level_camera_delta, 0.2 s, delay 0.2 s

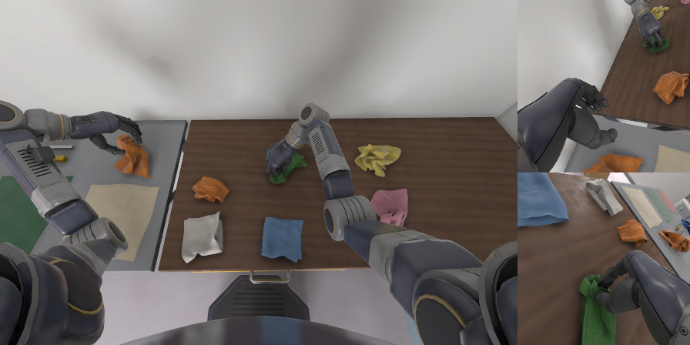R 69 643 407, 1 100 1, -90 1 -43, 3, tips 16 36 124, 21 54 127, 9 54 126, -13 49 122, -27 49 110. L -371 469 391, 19 97 15, -75 25 -61, 40, tips 15 -19 125, 21 -74 126, 4 -75 125, -12 -75 122, -28 -77 109. Base. Head 0 57. Camera 1470, 0 84 54, 100 0 0

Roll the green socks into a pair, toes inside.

R499490500506501487497t505541478i498474487m497487493r500498499l499501500 L500500500500500500499t500500500i500500500m500500500r500499500l500499500
